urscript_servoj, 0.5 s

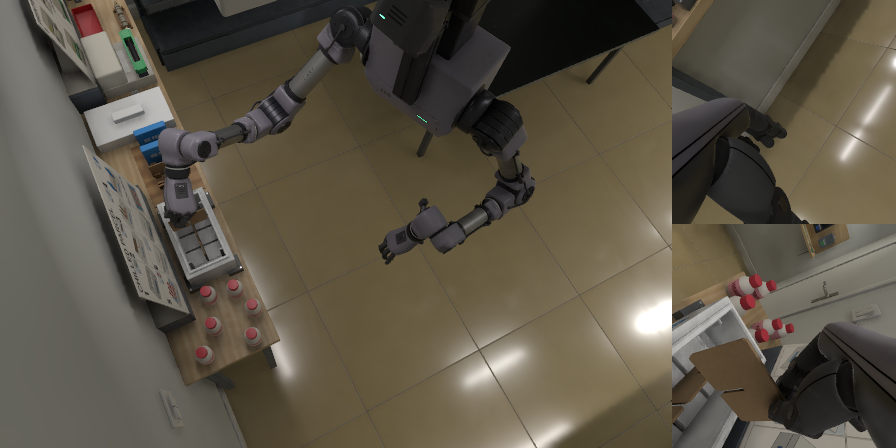R joints 36 15 88 42 -83 -71, 667 -302 1053, 48 -13 -87, 37 93 6, 0, tips 15 39 124, 21 52 126, 5 53 125, -12 43 55, -28 40 51. L joints -24 24 128 -150 85 150, 241 204 872, -22 25 -94, -67 66 33, 96, tips 15 12 123, 26 -105 124, 5 -106 125, -16 -106 122, -40 -102 103. Torso joints 527. Base. Camera 855 296 2369, -33 -18 -93, -63 77 7
servoj([0.6280, 0.2629, 1.5367, 0.7379, -1.4421, -1.2441]) # right
rq_move(255) # right
set_thumb([0.015, 0.039, 0.124]) # right
set_index([0.021, 0.052, 0.126]) # right
set_middle([0.005, 0.053, 0.125]) # right
set_ring([-0.012, 0.043, 0.055]) # right
set_little([-0.028, 0.040, 0.051]) # right
servoj([-0.4179, 0.4156, 2.2376, -2.6236, 1.4895, 2.6164]) # left
rq_move(0) # left
set_thumb([0.015, 0.012, 0.123]) # left
set_index([0.026, -0.105, 0.124]) # left
set_middle([0.005, -0.106, 0.125]) # left
set_ring([-0.016, -0.106, 0.122]) # left
set_little([-0.040, -0.102, 0.103]) # left
set_torso([0.527])
set_base([0.000, 0.000, 0.0000])

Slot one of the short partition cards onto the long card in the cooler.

servoj([0.6566, 0.1658, 1.4835, 0.6414, -1.4215, -1.2621]) # right
set_thumb([0.016, 0.051, 0.120]) # right
set_index([0.020, 0.045, 0.123]) # right
set_middle([0.005, 0.049, 0.123]) # right
set_little([-0.027, 0.040, 0.051]) # right
servoj([-0.4179, 0.4177, 2.2366, -2.6204, 1.4876, 2.6179]) # left
set_base([0.000, 0.000, -0.0002])
